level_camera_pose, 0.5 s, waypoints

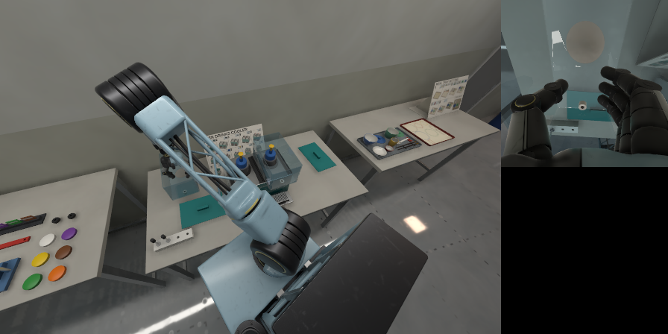R -427 828 616, -1 100 1, 93 1 37, 56, tips 0 -42 177, 30 36 178, 0 37 178, -30 39 179. Base. Camera 992, 0 78 63, 100 0 0
R393707404499600501593501537056t500500500i500500500m500500500r500500500 B500500500

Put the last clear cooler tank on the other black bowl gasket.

R415685399499600500593500538085t500482498i500510500m500511499r500512499 B500500501
